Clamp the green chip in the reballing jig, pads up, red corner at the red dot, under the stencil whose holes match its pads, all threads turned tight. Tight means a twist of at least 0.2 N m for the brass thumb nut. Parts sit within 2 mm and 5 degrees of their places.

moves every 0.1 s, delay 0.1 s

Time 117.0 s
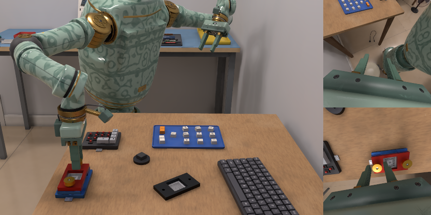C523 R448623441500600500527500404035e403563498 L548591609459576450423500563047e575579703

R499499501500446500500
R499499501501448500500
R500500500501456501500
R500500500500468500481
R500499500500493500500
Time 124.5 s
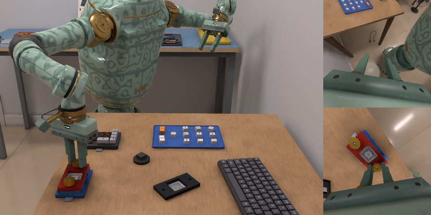C523 R447623441500600498422501563024e402562498 L548591609459576450423500563047e575579703

R500499500499553498500
R499499500499552499500
R499499500500552499500
R500499500499552499500
R500499500499549499500
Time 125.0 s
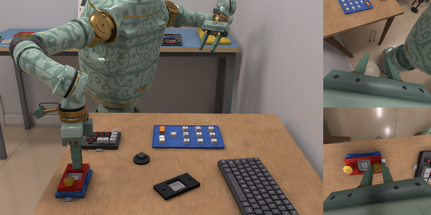C523 R448623441500600499509501600024e402563498 L548591609459576450423500563047e575579703

R500499500499537499500
R499499500499524499500
R499499500499512500500
hold
hold
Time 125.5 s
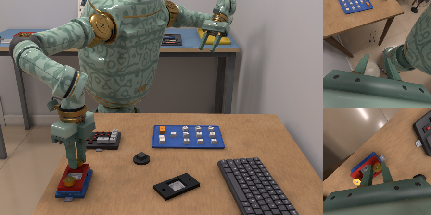C523 R448623441500600499547501588024e402563498 L548591609459576450423500563047e575579703

R499499500500498500511
R500499500500493500500
R500500500501484500500
R500500501501470501500
R500500501500458501500
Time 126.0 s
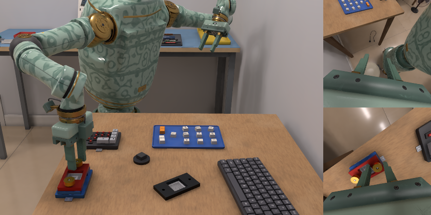C523 R447623441500600500524500597035e403563498 L548591609459576450423500563047e575579703

R500499500500451500500
R499499500500449500500
R500500501500448500500
R500500501500447501500
R500499500500447501500
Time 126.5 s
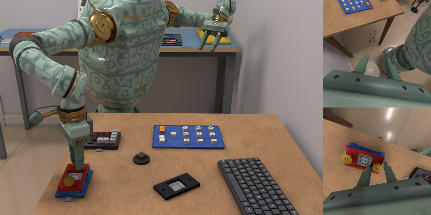C523 R448623441500600499434501575035e402563498 L548591609459576450423500563047e575579703

R499500500501448501500
R499500500501448501500
R500499500500448500500
R500499500500447500500
R500499501500447500500
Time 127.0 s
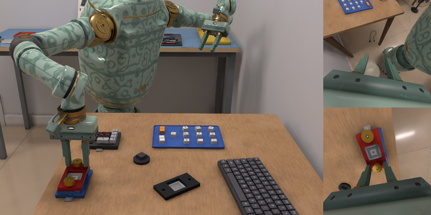C523 R447623441500600499401500487035e402563498 L548591609459576450423500563047e575579703

R500500500501448500500
R500499500501448500500
R500499500500448500500
R499499501500448500500
R499500501500448501500
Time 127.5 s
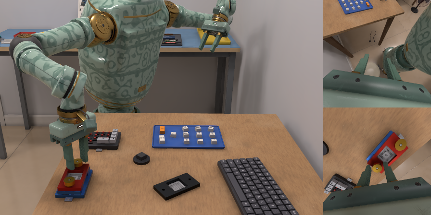C523 R447623441501600499456500410035e402563498 L548591609459576450423500563047e575579703

R500500500500447500500
R500500500500447500500
R499499500500449500500
R500499501500457501500
R500499500500470501482
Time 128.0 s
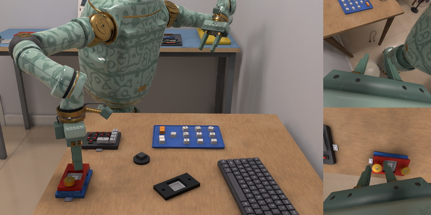C523 R447623441501600499546499411035e402562498 L548591609459576450423500563047e575579703

R500500500501493500500
R499499500500517499500
R500500500500537500500
R500500500499548500500
R500499500499552499500
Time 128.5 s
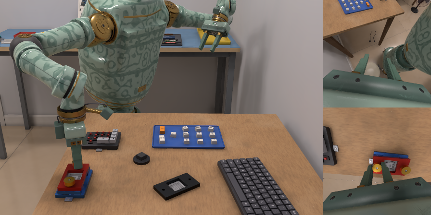C523 R448623441501600499512499401024e402563498 L548591609459576450423501563047e575579703

R499499500499553499490
R499499500499553500500
R499499500499552500500
R500499500499552500500
R500499500499552500500
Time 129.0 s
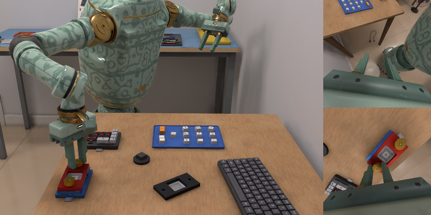C523 R448623441500600499424500435024e402563498 L548591609459576450423500563047e575579703

R499499500499552500500
R499499500499553500500
R499499500499553500500
R499499500499552500500
R499499500499552500500
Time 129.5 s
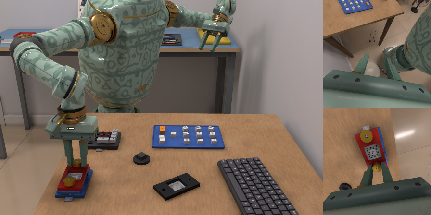C523 R448623441500600500404500528024e403563498 L548591609459576450423500563047e575579703

R500499500499552500500
R500499500499553500500
R499499500499553500500
R499499500499552499500
R499499500499552499500
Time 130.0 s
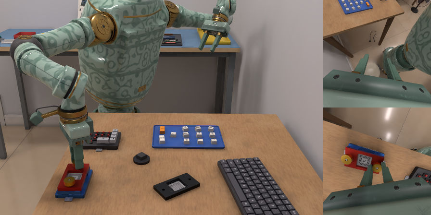C523 R448623441500600500470500595024e403564498 L548591609459576450423500563047e575579703

R500499500499551500500
R500499500499548500500
R500499500499537500500
R500499500499525500500
R499499500499512500500
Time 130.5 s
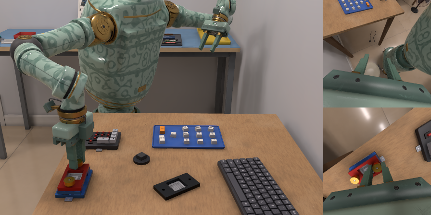C523 R448623441500600500544500590024e403564498 L548591609459576450423500563047e575579702

hold
R500499500500500500500
hold
hold
R500499500500499500511
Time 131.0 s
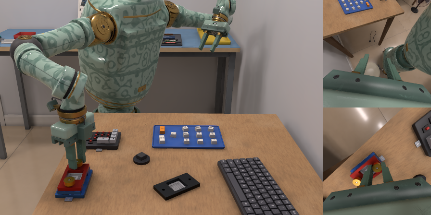C523 R448623441500600500547500588024e403564498 L548591609459576450423500563047e575579703

R500499500499493500500
R500500501499484499500
R499500501500470500500
R500500501500458500500
R500500500500451500500
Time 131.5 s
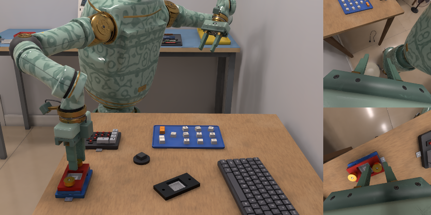C523 R448623441501600499506501600035e402563498 L548591609459576450423500563047e575579703

R500499500500449500500
R500499500500448501500
R500500501500448501500
R500500501501447500500
R499499500501447500500
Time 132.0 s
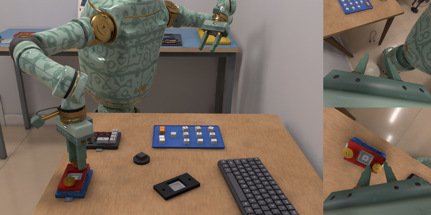C523 R448623441501600500421501561035e402563498 L548591609459576450423500563047e575579703

R499499500500448500500
R500499500500448501500
R500500500500448501500
R500500500500448500500
R499499500500447500500
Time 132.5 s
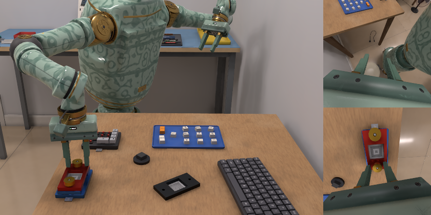C523 R448624441501600500405500468035e402563498 L548591609459576450423500563047e575579703

R499499501500447500500
R500500501500448500500
R500499500501448500500
R500499500501448500500
R500500500500448500500
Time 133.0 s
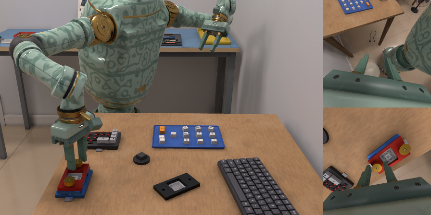C523 R448623441501600500474500403035e403563498 L548591609459576450423500563047e575579703

R500499500500447500500
R500499501501449500500
R500500501501457500500
R499500500500469500482
R499499500500493500500
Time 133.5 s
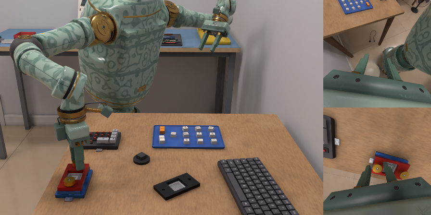C523 R448624441501600501554500416024e403564498 L548591609459576450423500563047e575579703

R499499500500517500500
R499499500500535500500
R499499500500546500500
R500499500499550499490
R500499500499551499500
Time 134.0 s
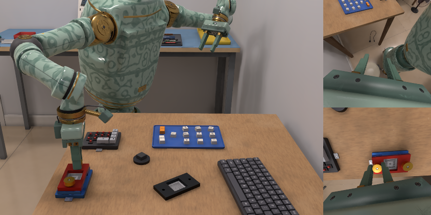C523 R448624441502600500494500400024e402563498 L548591609459576450423500563047e575579703

R499499500500551500500
R499499500500551500500
R500499500500551500500
R500499501499550500500
R500499501499550499500
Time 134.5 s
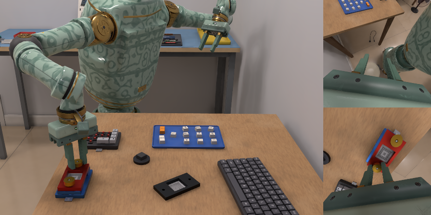C523 R448624441502600499415501447024e402562498 L548591609459576450423500563047e575579702

R500499501500551499500
R500499501500551499500
R500499501500551499500
R500499501500551499500
R500498500500551499500
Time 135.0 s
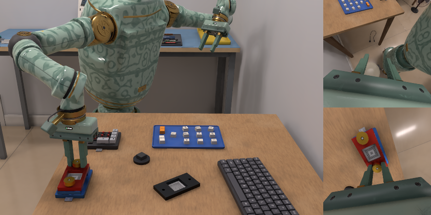C523 R447624441501600498412501548024e402562498 L548591609459576450423500563047e575579703

R500498500500551499500
R500498500499551499500
R500498500499551499500
R500498500499550499500
R501498500499547499500
